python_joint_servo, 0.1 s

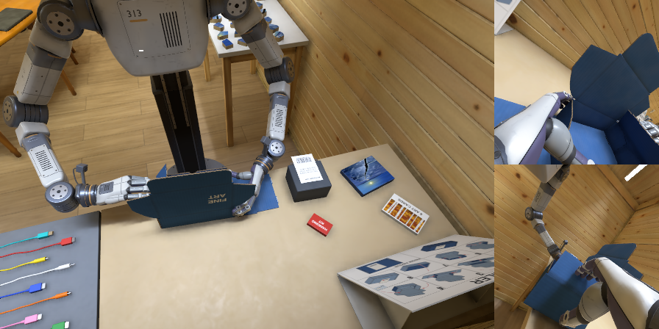R joints 2 42 -24 94 125 -63 -97, 398 -141 894, 6 69 -72, 7 72 69, 79, tips 15 0 126, 21 94 127, 4 96 125, -12 98 122, -28 99 105. L joints -5 34 -27 91 133 -28 -25, 445 100 863, 1 -98 -17, -100 -2 5, 96, tips 26 23 116, 21 -119 116, 4 -117 119, -13 -118 115, -28 -110 98. Torso joints 793. Base. Camera 919 12 1646, -58 18 -80, 28 96 2
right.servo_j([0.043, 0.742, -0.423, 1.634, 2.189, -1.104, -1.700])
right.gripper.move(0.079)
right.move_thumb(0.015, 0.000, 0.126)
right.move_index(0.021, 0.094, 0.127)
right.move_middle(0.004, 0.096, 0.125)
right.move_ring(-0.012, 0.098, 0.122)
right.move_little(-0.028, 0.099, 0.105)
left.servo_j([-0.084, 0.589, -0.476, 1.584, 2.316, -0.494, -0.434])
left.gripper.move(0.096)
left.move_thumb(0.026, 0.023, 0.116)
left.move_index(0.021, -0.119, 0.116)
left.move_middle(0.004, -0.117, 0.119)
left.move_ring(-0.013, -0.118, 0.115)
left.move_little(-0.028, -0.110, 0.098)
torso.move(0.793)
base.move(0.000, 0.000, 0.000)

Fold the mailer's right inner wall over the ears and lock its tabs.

right.servo_j([0.063, 0.698, -0.463, 1.624, 2.150, -1.069, -1.694])
right.gripper.move(0.035)
right.move_thumb(0.017, 0.037, 0.123)
right.move_index(0.021, 0.075, 0.127)
right.move_middle(0.004, 0.087, 0.125)
right.move_ring(-0.012, 0.092, 0.122)
right.move_little(-0.028, 0.094, 0.107)
left.servo_j([-0.092, 0.567, -0.461, 1.567, 2.320, -0.515, -0.469])
left.move_thumb(0.015, 0.023, 0.117)
left.move_index(0.021, -0.118, 0.117)
left.move_middle(0.004, -0.116, 0.119)
left.move_little(-0.028, -0.111, 0.098)
